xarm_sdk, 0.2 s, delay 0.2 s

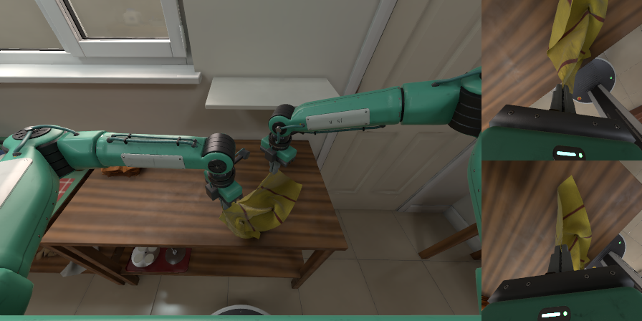R 590 -120 179, 1 0 -100, -74 -67 -1, 2. L 444 47 185, 0 0 -100, -77 -64 1, 2. Base. Head 0 45. Camera 138 -1 681, 70 0 -71, 0 -100 0
right.set_servo_cartesian([590.0, -119.8, 178.8, -179.3, -0.5, -47.9])
right.set_gripper_position(18)
left.set_servo_cartesian([444.5, 46.7, 184.8, 179.7, 0.0, -50.2])
left.set_gripper_position(14)
base.move(0.0, 0.0, 0.0)
head.move(0.0, 45.0)

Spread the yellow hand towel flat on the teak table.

right.set_servo_cartesian([537.7, -114.5, 231.7, -179.6, -0.2, -60.9])
right.set_gripper_position(0)
left.set_servo_cartesian([446.3, 89.9, 233.2, 179.2, 0.3, -63.6])
left.set_gripper_position(0)
base.move(0.0, -0.1, 0.0)
